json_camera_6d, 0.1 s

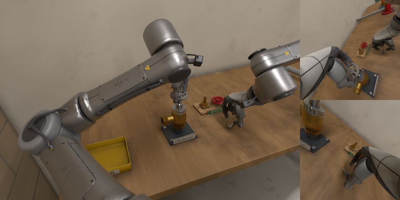R 306 78 690, 7 83 55, -31 -51 80, 16, tips 16 28 123, 18 75 124, 7 47 78, -11 43 69. L 98 -22 613, 7 83 55, -37 53 -76, 52, tips 13 -17 134, 26 -85 136, 7 -85 135, -11 -45 62. Base. Camera 510, -7 -83 -55
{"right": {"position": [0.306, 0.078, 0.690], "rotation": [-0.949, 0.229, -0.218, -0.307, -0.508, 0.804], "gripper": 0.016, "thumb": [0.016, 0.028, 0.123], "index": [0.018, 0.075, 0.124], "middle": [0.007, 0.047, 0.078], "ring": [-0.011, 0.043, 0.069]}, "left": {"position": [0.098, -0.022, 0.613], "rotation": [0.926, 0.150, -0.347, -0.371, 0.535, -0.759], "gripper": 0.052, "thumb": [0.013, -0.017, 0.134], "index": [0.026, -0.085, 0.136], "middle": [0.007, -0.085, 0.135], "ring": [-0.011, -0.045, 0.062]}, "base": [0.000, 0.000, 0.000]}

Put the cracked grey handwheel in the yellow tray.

{"right": {"position": [0.303, 0.051, 0.673], "rotation": [-0.949, 0.229, -0.217, -0.307, -0.508, 0.805], "gripper": 0.017, "thumb": [0.016, 0.028, 0.123], "index": [0.017, 0.074, 0.124], "middle": [0.007, 0.047, 0.079], "ring": [-0.011, 0.044, 0.070]}, "left": {"position": [0.098, -0.022, 0.613], "rotation": [0.926, 0.150, -0.347, -0.371, 0.535, -0.759], "gripper": 0.037, "thumb": [0.013, -0.026, 0.133], "index": [0.025, -0.080, 0.135], "middle": [0.007, -0.080, 0.134], "ring": [-0.011, -0.045, 0.061]}, "base": [0.000, 0.000, 0.000]}
